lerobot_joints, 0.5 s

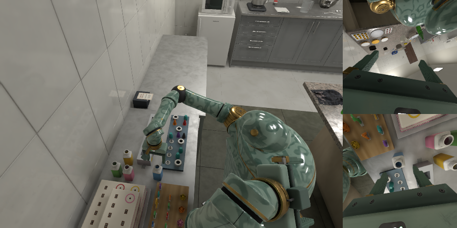R joints 114 34 -96 101 -114 108 -40, 500 -135 988, 0 0 -100, 95 -31 0, 68. L joints 118 5 8 83 -132 -144 32, 184 267 1435, -84 -26 -48, -5 -84 54, 110. Torso joints 257. Base. Camera 475 436 1846, -7 -72 -69, -100 9 0
{"right_j1.pos": 114.0, "right_j2.pos": 33.7, "right_j3.pos": -95.7, "right_j4.pos": 100.9, "right_j5.pos": -113.9, "right_j6.pos": 108.5, "right_j7.pos": -39.8, "right_grip.pos": 62, "left_j1.pos": 117.7, "left_j2.pos": 4.6, "left_j3.pos": 8.5, "left_j4.pos": 83.2, "left_j5.pos": -131.7, "left_j6.pos": -144.3, "left_j7.pos": 31.7, "left_grip.pos": 100, "t1.pos": 257.4, "forward.pos": 0.0, "left.pos": 0.0, "turn_left.pos": 0.0}

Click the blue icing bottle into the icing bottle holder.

{"right_j1.pos": 114.0, "right_j2.pos": 33.7, "right_j3.pos": -95.7, "right_j4.pos": 101.0, "right_j5.pos": -113.9, "right_j6.pos": 108.4, "right_j7.pos": -39.7, "right_grip.pos": 62, "left_j1.pos": 117.7, "left_j2.pos": 4.6, "left_j3.pos": 8.5, "left_j4.pos": 83.2, "left_j5.pos": -131.6, "left_j6.pos": -144.3, "left_j7.pos": 31.7, "left_grip.pos": 100, "t1.pos": 257.4, "forward.pos": 0.0, "left.pos": 6.9, "turn_left.pos": 1.0}
